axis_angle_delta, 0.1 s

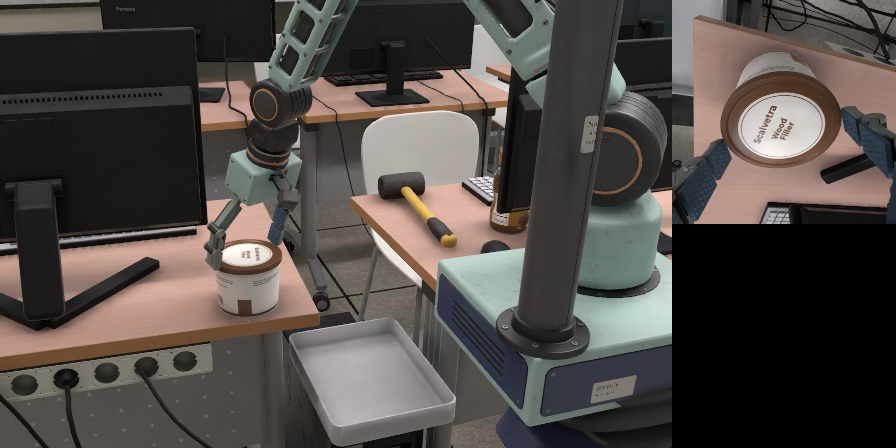R 458 330 822, 30 16 -94, -47 88 0, 115. Camera -605 518 1339, 87 -28 -40, -30 -95 1

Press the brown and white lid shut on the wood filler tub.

position: 0.0 0.0 0.2; rotation: 0.93 -0.14 0.34 0.1; gripper: 10.6
